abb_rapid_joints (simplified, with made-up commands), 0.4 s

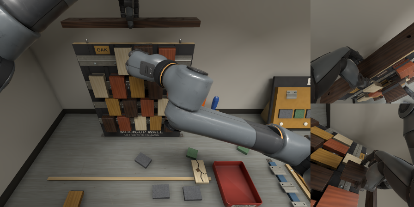R joints 53 45 -50 129 4 -52 -12, 573 36 481, 99 1 -15, 2 99 15, 33, tips 16 11 124, 26 77 125, 6 45 64, -14 43 57. L joints 100 43 -52 78 70 -98 51, 661 73 579, 0 0 -100, -100 0 0, 52, tips 17 -11 123, 27 -80 125, 6 -80 125, -16 -80 121. Torso joints 712. Base. Head 0 40. Camera 136 -1 677, 77 0 -64, 0 -100 0
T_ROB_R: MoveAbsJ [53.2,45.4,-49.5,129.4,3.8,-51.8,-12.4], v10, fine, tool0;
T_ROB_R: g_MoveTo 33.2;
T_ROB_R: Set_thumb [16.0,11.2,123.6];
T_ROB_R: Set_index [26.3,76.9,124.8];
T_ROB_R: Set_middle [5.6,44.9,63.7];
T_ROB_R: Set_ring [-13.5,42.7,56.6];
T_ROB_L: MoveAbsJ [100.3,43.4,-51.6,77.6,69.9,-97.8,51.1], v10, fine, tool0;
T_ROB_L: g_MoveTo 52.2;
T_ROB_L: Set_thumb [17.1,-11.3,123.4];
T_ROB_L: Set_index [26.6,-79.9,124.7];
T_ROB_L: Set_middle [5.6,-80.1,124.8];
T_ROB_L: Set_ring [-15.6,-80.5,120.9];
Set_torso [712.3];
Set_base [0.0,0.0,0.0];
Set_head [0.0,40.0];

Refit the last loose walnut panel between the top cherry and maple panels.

T_ROB_R: MoveAbsJ [54.7,44.4,-49.2,122.7,5.0,-46.6,-13.7], v100, fine, tool0;
T_ROB_R: g_MoveTo 17.7;
T_ROB_R: Set_thumb [20.1,32.2,121.6];
T_ROB_R: Set_index [24.3,56.9,120.8];
T_ROB_R: Set_middle [5.6,44.9,63.6];
T_ROB_R: Set_ring [-13.4,42.8,56.5];
T_ROB_L: MoveAbsJ [100.4,43.4,-51.6,77.6,69.9,-98.0,51.1], v10, fine, tool0;
T_ROB_L: g_MoveTo 37.2;
T_ROB_L: Set_thumb [18.7,-38.2,118.5];
T_ROB_L: Set_index [27.5,-64.6,122.6];
T_ROB_L: Set_middle [4.6,-70.2,122.8];
T_ROB_L: Set_ring [-18.6,-77.7,121.0];
Set_base [0.1,0.0,0.0];
